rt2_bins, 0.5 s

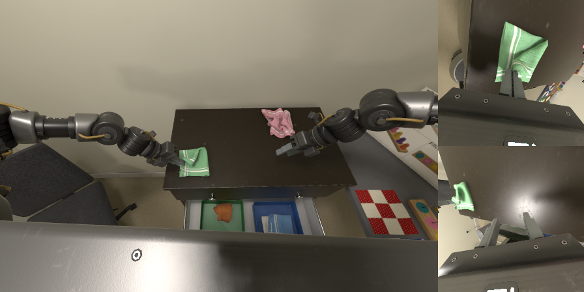R 450 -231 512, 8 49 -87, 23 -86 -46, 50. L 434 178 430, 9 -54 -84, 15 -83 54, 2. Base. Camera 120 3 1050, 54 2 -84, 4 -100 0

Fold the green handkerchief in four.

0 128 128 128 128 128 128 138 127 133 116 117 127 128 255 128 128 128
